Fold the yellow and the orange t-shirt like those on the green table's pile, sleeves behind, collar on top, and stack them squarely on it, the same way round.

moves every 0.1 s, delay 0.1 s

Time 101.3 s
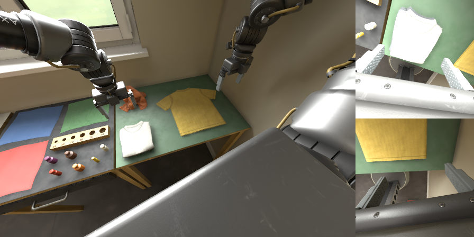C552 R556591371500600500588500547110e598494331 L435603340500600500588500547110e414500287 E472553

hold
R500498500 L500498500
R500492500e500492500 L500492500e500492500
R500483500e500483500 L500483500e500483500
R500475499e500476499 L500475499e500476499
R500471499e500474498 L500471499e500474498
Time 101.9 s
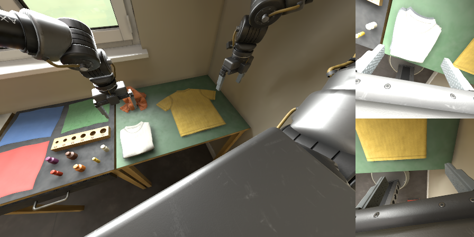C552 R556590371500600500588500547110e598493331 L435603340500600500588500547110e414499287 E472553

R500472499e500475498 L500472499e500474498
R500476500e500477500 L499476500e500476500
R500478500e500477501 L499478500e500477500
R500477500e500477500 L500477500e500477500
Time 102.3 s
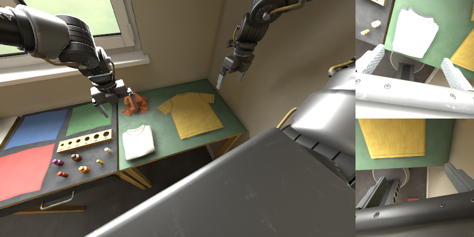C552 R556589371500600500588500547110e598492331 L435601340500600500588500547110e414498287 E472553

R500477500e500477500 L500477500e500478500
R500478499e500478501 L500478500e500478501
R500483499e500480503 L500483500e500480503
R500491500e500487503 L500491500e500488503
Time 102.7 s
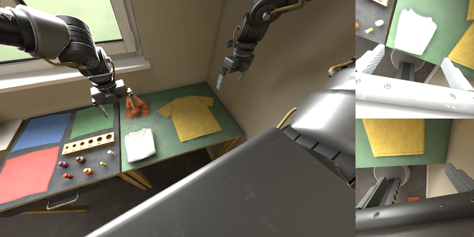C552 R556589371500600500588500547110e598494331 L435601340500600500588500547110e414499286 E472553

Re500495502
hold
R499499500
hold
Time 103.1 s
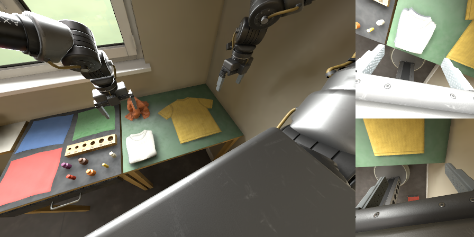C552 R556591371500600500588500547110e598495331 L435603340500600500588500547110e414501287 E472553

hold
E505500
E525500
L500500500 E556500
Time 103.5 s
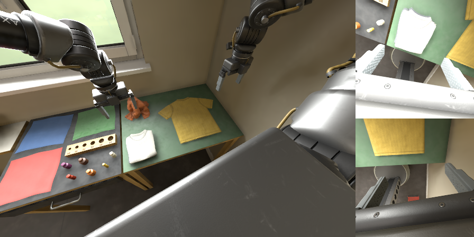C552 R556591370500600500589500546110e598494331 L435603341500600500589500546110e414501288 E473553

E590500
E617500
E631500
E628500
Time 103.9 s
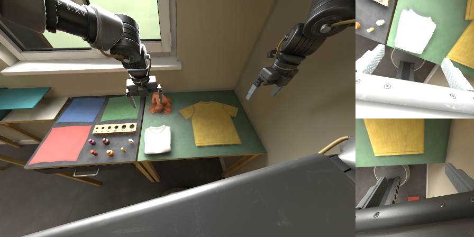C552 R594591346500600500598500517110e622494296 L470603354500600500599500517110e433500310 E490553

E610500
E577500
hold
hold
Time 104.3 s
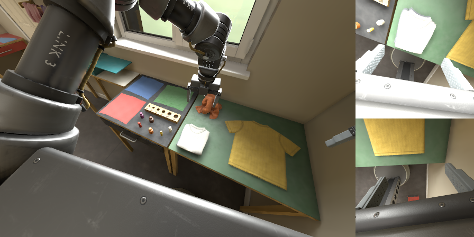C552 R634591287500600500595500469110e635494230 L528603353500600500595500469110e475500332 E518553

hold
hold
hold
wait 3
L501501499500499499500
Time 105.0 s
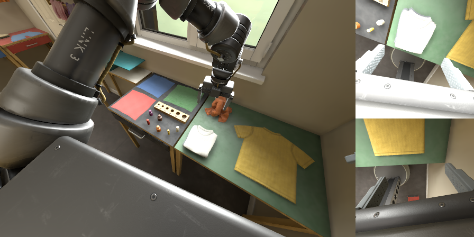C552 R637591278500600500593500463110e634494221 L535603351500600500593500463110e481500333 E522553

L503503498500497498500
L506505496499495497500
L509507494499493496500
L512509492498490495500
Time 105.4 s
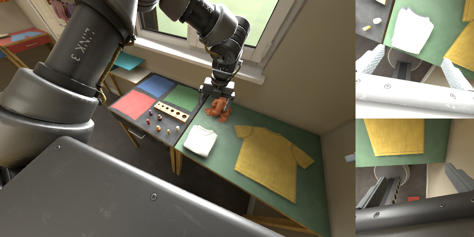C552 R637591278500600500593500463110e634494221 L537605350503600499594497467110e481501334 E522553

L515511491498487494500
L517512489497485493500
L520512488496483491500
L522512486495480490500
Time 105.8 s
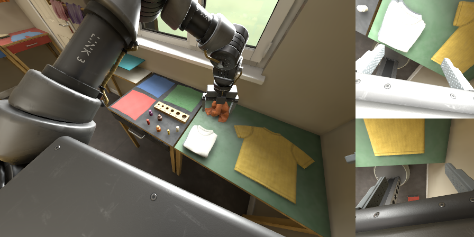C552 R637591278500600500593500463110e634494221 L543609346511599497598488485110e480506337 E522553

L524511486494477489500
L526510484492474488500
L528508484490472487500e491529518
L529506484488469486500e490532519
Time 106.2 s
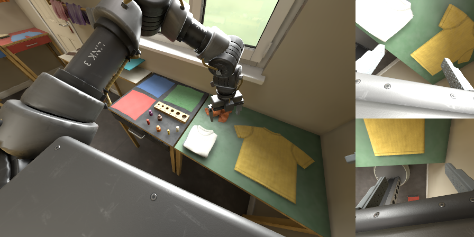C552 R637591278500600500593500463110e634494221 L553613340528596495595474518110e479514343 E522553

L529502486486466485500e489533518
L530498487483464484500e488534517
L529495490480462484500e487536516
L527492494477460483500e487538515
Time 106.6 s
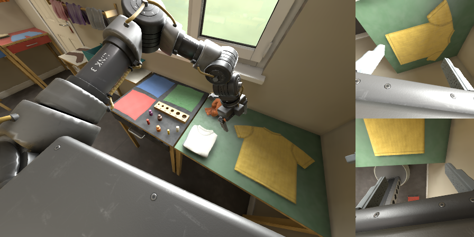C552 R637590278500600500593500463110e634494221 L565613335549587494569466564110e475526349 E522553

L525489498474458483500e485539514
L522486503471456482500e485541512
L518484509469456482500e484541510
L513482516466455481500e481543509
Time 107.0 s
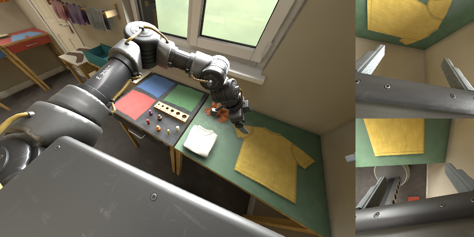C552 R636590278500600500593500463110e634494221 L575608336572570502506491599110e468545356 E522553

L508481522464455480500e479544508
L501482528462454478500e477546505
L495483534462454478500e479544502
L488485539462455477500e478542500
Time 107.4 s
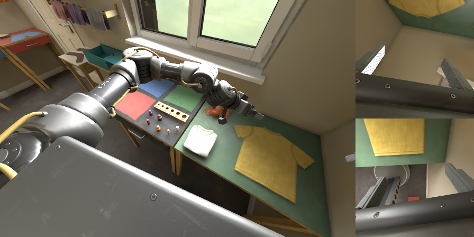C552 R637591278500600500593500463110e634494221 L577602344582554517458538583110e462558357 E522553

L481488543461455475500e477542497
L473492546462455474500e474544496
L466495547463456473500e475541493
L459499547465456472500e475538492
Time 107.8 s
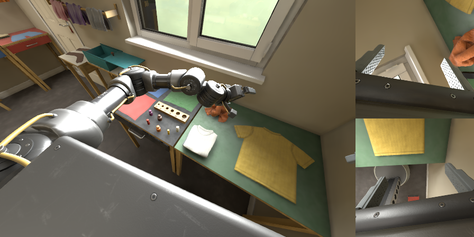C552 R637591278500600500593500463110e634494221 L568598361580542543447583518110e453575357 E522553

L453502546467457472500e475535491
L448506544470457471500e475534489
L445508540473459471500e476531487
L441511537476460472500e476528487
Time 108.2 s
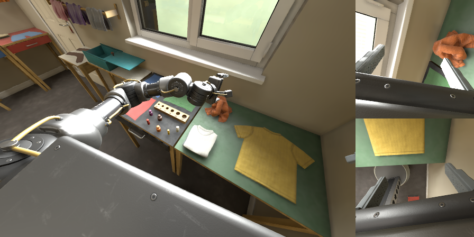C552 R637591278500600500593500463110e634494221 L549599379563538568490590458110e443589353 E522553

L440511532479461472500e477525487
L439513528482462473500e478522487
L439514523485464475500e478520487
L441513518488466477500e480517488
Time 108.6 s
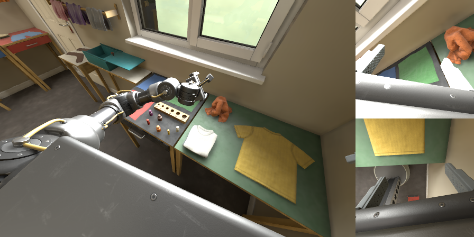C552 R637590278500600500593500463110e634494221 L526604392537541583548568445110e433600348 E522553

L443512515491468478500e481515488
L447511511493470480500e483513489
L451511508495473482500e484512489
L456510505496476485500e486510489
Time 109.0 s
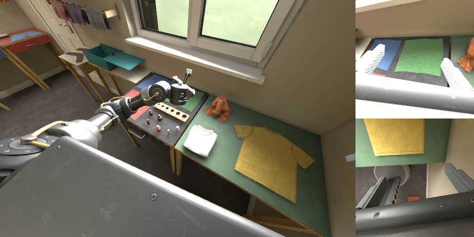C552 R637590278500600500593500463110e634494221 L503609397513544589584543467110e425606343 E522553

L461508503498479487500e488508491
L466506502498482489500
L472505501499485491500
L479505500499488493500
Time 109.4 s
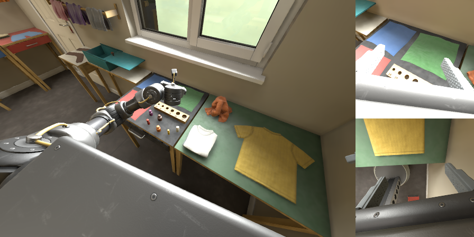C552 R637590278500600500593500463110e634494221 L488612398496547588596526490110e420610339 E522553

L485503500500492496500e496503497
L491502500500495498500e498503497
L496500500500498499500e500501498
hold
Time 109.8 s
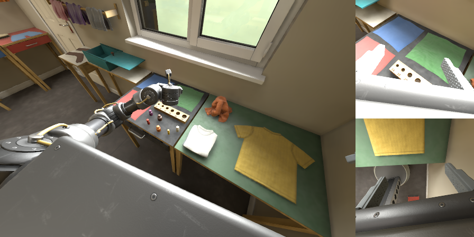C552 R637590278500600500593500463110e634494221 L483613398490547588598520500110e418611337 E522553

hold
hold
hold
L500500500 B500500503
B500500512
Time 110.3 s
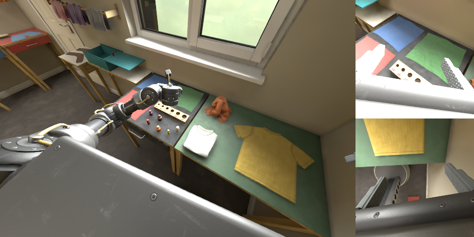C552 R637591278500600500593500463110e634494221 L483613398490547587598520500110e418612337 E522553

B500500526
R499500501 L498500500 B500500540
R498499502 B500500552
R498499502 L497501501 B500500562
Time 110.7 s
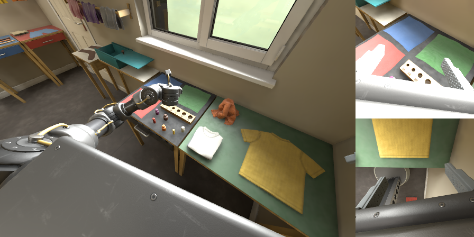C552 R636591279500600500593500463110e634494219 L483613398490547588598520500110e420612339 E522553

B500500568
R499500501 B500500573
L499500499 B500500576
B500500576
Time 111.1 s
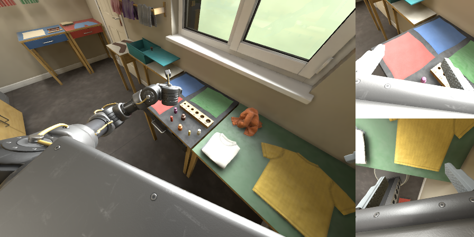C552 R636591279500600500593500463110e634494222 L482613398490547587598520500110e417612337 E522553

B500500572
B500500567
B500500560
L501499499 B500500549
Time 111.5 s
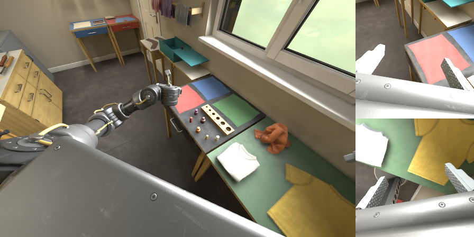C552 R636591279500600500593500463110e634494218 L482613398490548587598520500110e420612338 E522553

R501500498 B500500538
L502499499 B500500525
R501500498 B500500511
R501500498 L502499499
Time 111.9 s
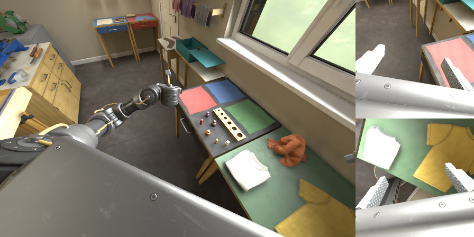C552 R637591279500600500593500463110e634494221 L483613398490548587598520500110e418612337 E522553

L502499500
hold
hold
hold
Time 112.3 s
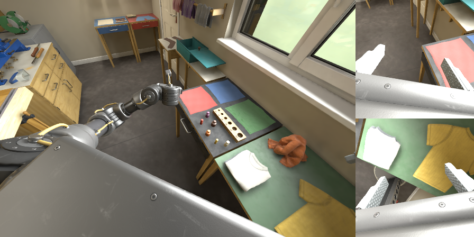C552 R636591279500600500593500463110e634494221 L483613398490547587598520500110e418612337 E522553

hold
R501500499
R504501497501501500500
R508502494502502499500
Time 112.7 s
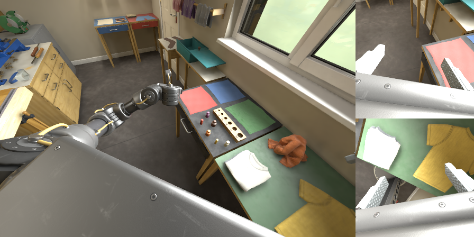C552 R637591278500600500593500463110e634494221 L483613398490547587598520500110e418612337 E522553

R513504491504504498500
R516506488505505498500
R519509485506506498500
R521512483506507497500
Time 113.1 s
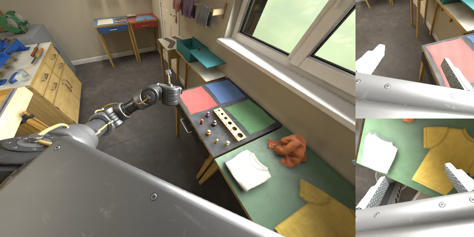C552 R642593275502600505591500458110e636497215 L483613398490547587598520500110e418612337 E522553

R522516481507508497500e510522467
R521521481508508497500
R518527482508507498500
R513532484508506498500
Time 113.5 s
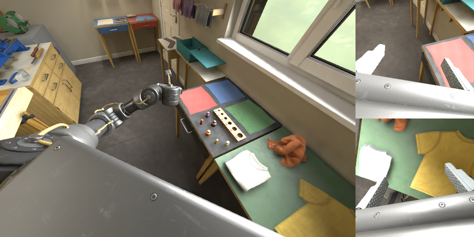C552 R650600268507599515586502449110e641507201 L483613398490547587598520500110e418611337 E522553

R508538488508506498500e512550469
R502542495508505498500e513559474
R494546503508503499500e512565482
R485547513508500499500e511568491
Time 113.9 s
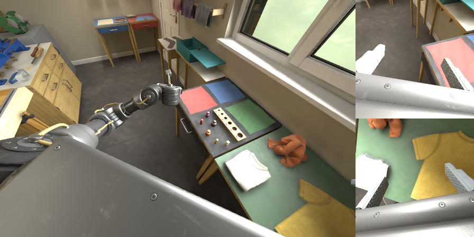C552 R653615264510596525582506443110e645526190 L483613398490547587598520500110e418612337 E522553

R476547524509498499500e510571502
R468543535509495498500e508571514 Le499497500
R460538545509492497500e507570526
R452530554510489495500e503566541
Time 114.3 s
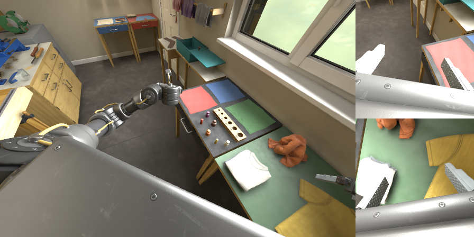C552 R643632274510592537584512448110e649553189 L483613398490547587598520500110e418612337 E522553

R446521561510487494500e501559553
R440510566511484492500e499550562
R437500568512483491500e496538569
R433493565512484493500e491529574
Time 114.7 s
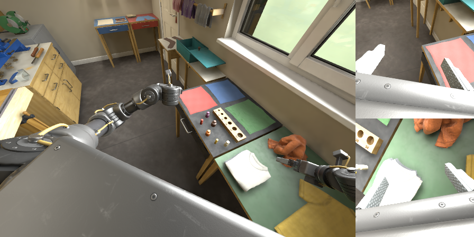C552 R621640298509585551594510466110e650577209 L483613398490547587598520500110e418612337 E522553

R427492560511487498500e486522576
R424493552509489502500e482515575
R423493545508490504500e477507572
R425491539507490503500e475500570
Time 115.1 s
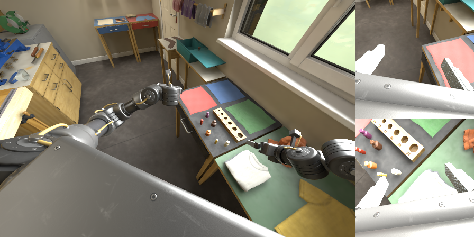C552 R593637321501577564598511485110e645586238 L483613398490547587598520500110e418612337 E522553

R430488533506490501500e473493567
R435487527506490500500e471487563
R441486521506491499500e470484557
R447487516506491498500e470482550
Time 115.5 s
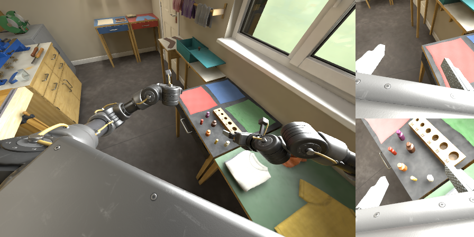C552 R566633333492571570599513499110e635584265 L483613398490547587598520500110e418611337 E522553

R453488513506492497500e470481545
R459490510505492496500e471480540
R465490508505493496500e473481534
R471491506504494497500e477482527
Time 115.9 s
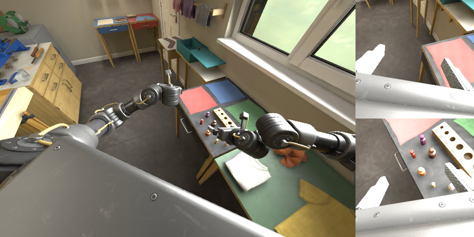C552 R548629338487566574599508510110e623577283 L483613398490547587598520500110e418612337 E522553

R478493504504495497500e481484521
R483495502503496497500e484488517
R488496501502497498500e488491511
R492497501501498499500e493493507
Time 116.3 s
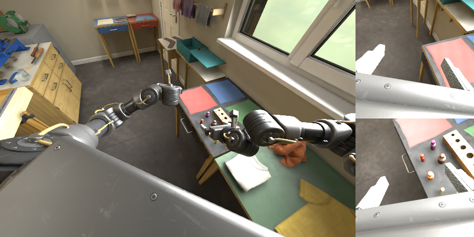C552 R540626340485563576598503517110e614571292 L483613398490547587598520500110e418612337 E522553

hold
R499500500
hold
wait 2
R497500500501500500500
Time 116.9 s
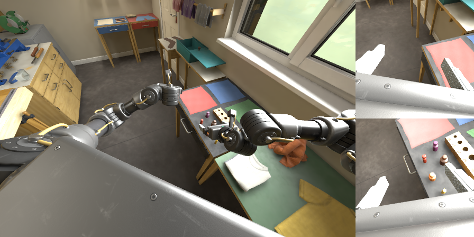C552 R538626340484563576598502518110e612569294 L483613398490547587598520500110e418612337 E522553

R492501499501498500500
R484503498501496501500
R476503496502495502500
R469503495503494502500
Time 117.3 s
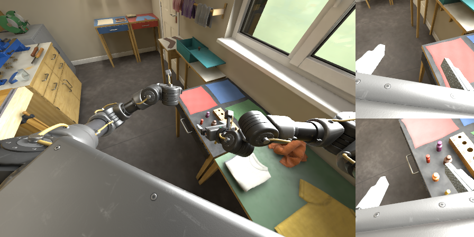C552 R533627339480561576597503522110e611573294 L483613398490547587598520500110e418612337 E522553

R462502494504493502500
R458502494505493502500
R457500493506493502500e484538493
R457498492506494501500e482544491
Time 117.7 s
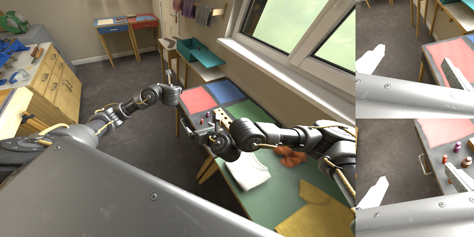C552 R520627338473557578595504530110e607581294 L483613398490547587598520500110e418612337 E522553

R460497491505496501500e478544488
R463497491504498500500e475544487
R468498491502500498500e473544485
R473499490500501497500e471542483
